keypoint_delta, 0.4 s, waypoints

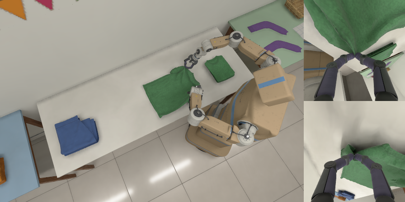R 274 1416 816, -36 93 -1, 61 23 -76, 0, tips 0 -9 145, 0 7 146. L 387 1415 573, 43 84 34, -15 -31 94, 0, tips 0 10 144, 0 -6 144. Base. Camera 1512, -2 94 33, 100 2 0

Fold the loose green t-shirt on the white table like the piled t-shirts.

R522524520505503483506500483t500509496i500486494 L529520519492510487490508487t500482490i500527483 B500500500
